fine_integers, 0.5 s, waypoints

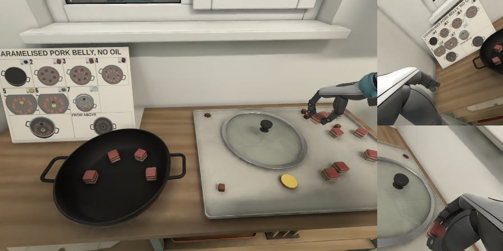R 422 -593 97, 0 0 -100, 100 -3 0, 23, tips 15 27 124, 21 66 125, 4 65 125. L 410 330 264, 0 1 -100, -100 0 0, 96, tips 15 12 123, 21 -106 124, 4 -106 125. Base. Head -26 42. Camera 217 -36 438, 68 -32 -66, -43 -90 0
42208,-59302,9677,22459,21887,-3,2321,1536,2747,12397,2077,6587,12529,390,6550,12547,40985,33040,26393,-22199,22179,64,9600,1518,1202,12309,2120,-10568,12423,412,-10621,12529,0,0,0,-4467,7253

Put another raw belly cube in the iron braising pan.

45874,-45363,11766,20954,23380,10,854,1601,3938,12060,2031,5818,12340,410,5995,12378,41015,33026,26384,-22201,22188,62,9600,1518,1202,12309,2120,-10568,12423,412,-10621,12529,2,2,0,-4441,7262
